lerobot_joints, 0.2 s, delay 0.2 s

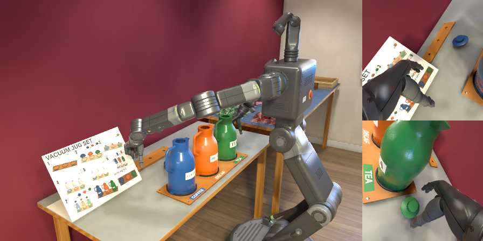R joints 83 49 -127 122 18 -35 69, 344 -126 101, 0 -1 -100, 71 70 0, 93, tips 15 -7 125, 24 100 125, 6 101 126, -10 40 66, -22 39 60. L joints 81 68 -110 51 145 -48 -73, 485 572 164, 0 0 -100, -86 51 0, 92, tips 15 6 125, 23 -101 125, 6 -100 125, -10 -41 66, -21 -39 59. Torso joints 363. Base. Camera -452 1506 811, 56 -76 -33, -81 -58 -2
{"right_j1.pos": 83.4, "right_j2.pos": 48.7, "right_j3.pos": -127.5, "right_j4.pos": 122.5, "right_j5.pos": 18.0, "right_j6.pos": -35.5, "right_j7.pos": 69.0, "right_grip.pos": 97, "right_thumb_x.pos": 15.4, "right_thumb_y.pos": -7.1, "right_thumb_z.pos": 124.6, "right_index_x.pos": 23.7, "right_index_y.pos": 100.3, "right_index_z.pos": 125.4, "right_middle_x.pos": 6.3, "right_middle_y.pos": 100.9, "right_middle_z.pos": 125.5, "right_ring_x.pos": -9.9, "right_ring_y.pos": 40.3, "right_ring_z.pos": 66.0, "right_little_x.pos": -21.6, "right_little_y.pos": 38.6, "right_little_z.pos": 59.8, "left_j1.pos": 81.3, "left_j2.pos": 68.3, "left_j3.pos": -109.7, "left_j4.pos": 50.6, "left_j5.pos": 144.9, "left_j6.pos": -48.3, "left_j7.pos": -72.6, "left_grip.pos": 96, "left_thumb_x.pos": 15.2, "left_thumb_y.pos": 6.5, "left_thumb_z.pos": 124.5, "left_index_x.pos": 23.3, "left_index_y.pos": -100.6, "left_index_z.pos": 125.3, "left_middle_x.pos": 5.9, "left_middle_y.pos": -100.3, "left_middle_z.pos": 125.5, "left_ring_x.pos": -9.6, "left_ring_y.pos": -40.6, "left_ring_z.pos": 65.6, "left_little_x.pos": -21.3, "left_little_y.pos": -39.3, "left_little_z.pos": 59.3, "t1.pos": 362.9, "forward.pos": 0.0, "left.pos": 0.0, "turn_left.pos": 0.0}

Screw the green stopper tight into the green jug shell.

{"right_j1.pos": 81.1, "right_j2.pos": 48.3, "right_j3.pos": -126.8, "right_j4.pos": 120.9, "right_j5.pos": 16.4, "right_j6.pos": -35.1, "right_j7.pos": 69.3, "right_grip.pos": 80, "right_thumb_x.pos": 15.4, "right_thumb_y.pos": 2.9, "right_thumb_z.pos": 124.6, "right_index_x.pos": 23.7, "right_index_y.pos": 89.3, "right_index_z.pos": 125.4, "right_middle_x.pos": 6.3, "right_middle_y.pos": 89.9, "right_middle_z.pos": 125.5, "right_ring_x.pos": -10.0, "right_ring_y.pos": 40.2, "right_ring_z.pos": 65.5, "right_little_x.pos": -21.4, "right_little_y.pos": 38.6, "right_little_z.pos": 59.9, "left_j1.pos": 81.3, "left_j2.pos": 68.4, "left_j3.pos": -109.7, "left_j4.pos": 50.6, "left_j5.pos": 144.9, "left_j6.pos": -48.3, "left_j7.pos": -72.6, "left_grip.pos": 96, "left_thumb_x.pos": 15.1, "left_thumb_y.pos": 6.6, "left_thumb_z.pos": 124.5, "left_index_x.pos": 23.4, "left_index_y.pos": -99.8, "left_index_z.pos": 125.9, "left_middle_x.pos": 5.9, "left_middle_y.pos": -100.7, "left_middle_z.pos": 125.4, "left_ring_x.pos": -9.6, "left_ring_y.pos": -40.6, "left_ring_z.pos": 64.9, "left_little_x.pos": -21.3, "left_little_y.pos": -39.6, "left_little_z.pos": 59.4, "t1.pos": 362.8, "forward.pos": 0.2, "left.pos": -0.1, "turn_left.pos": 0.0}
